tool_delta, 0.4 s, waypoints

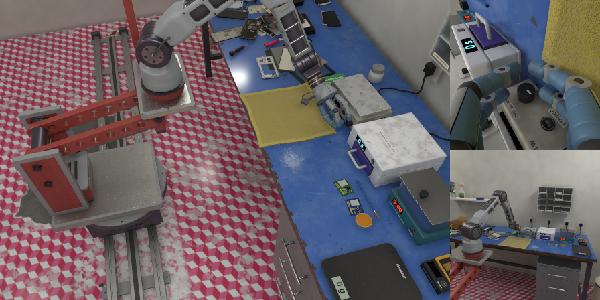R 379 992 953, 48 52 -71, -17 84 51, 7, tips 18 -12 147, 18 12 147, -18 26 147, -18 -29 147. Base. Camera 1784, -2 77 64, 100 3 0

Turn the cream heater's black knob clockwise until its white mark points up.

R495500508503499499500t500500500i500500500m500500500r500500500 B500500500
